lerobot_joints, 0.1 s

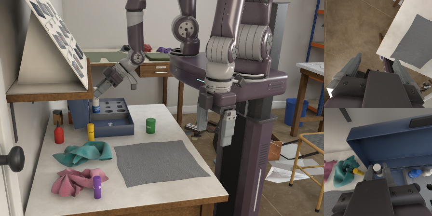R joints 26 3 78 102 -15 -51 0, 401 -308 175, 74 -15 -65, -20 -98 0, 27. L joints 29 2 38 125 1 14 -29, 270 302 222, 0 0 -100, 1 -100 0, 94. Torso joints 798. Base. Camera 772 907 574, -46 -82 -35, -88 48 3
{"right_j1.pos": 26.3, "right_j2.pos": 2.6, "right_j3.pos": 77.5, "right_j4.pos": 101.9, "right_j5.pos": -14.5, "right_j6.pos": -51.2, "right_j7.pos": -0.5, "right_grip.pos": 28, "left_j1.pos": 28.7, "left_j2.pos": 2.1, "left_j3.pos": 38.2, "left_j4.pos": 125.0, "left_j5.pos": 0.7, "left_j6.pos": 14.5, "left_j7.pos": -28.9, "left_grip.pos": 100, "t1.pos": 797.9, "forward.pos": 0.0, "left.pos": 0.0, "turn_left.pos": 0.0}

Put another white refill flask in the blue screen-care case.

{"right_j1.pos": 36.8, "right_j2.pos": 4.1, "right_j3.pos": 75.7, "right_j4.pos": 100.7, "right_j5.pos": -22.4, "right_j6.pos": -49.5, "right_j7.pos": -0.7, "right_grip.pos": 24, "left_j1.pos": 28.6, "left_j2.pos": 2.0, "left_j3.pos": 38.2, "left_j4.pos": 125.0, "left_j5.pos": 0.5, "left_j6.pos": 14.5, "left_j7.pos": -28.6, "left_grip.pos": 100, "t1.pos": 797.9, "forward.pos": 0.1, "left.pos": -0.1, "turn_left.pos": 0.0}
